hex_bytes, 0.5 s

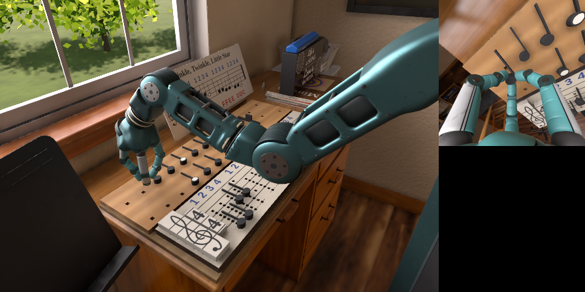R -191 454 592, -1 100 0, 97 0 -25, 14, tips 0 -16 152, 13 7 151, -13 8 152. Base. Camera 528, -2 53 85, 100 3 0

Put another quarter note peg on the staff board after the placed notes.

9ADC8A7837FB8027E3FF0800800800800800800800800800800800800
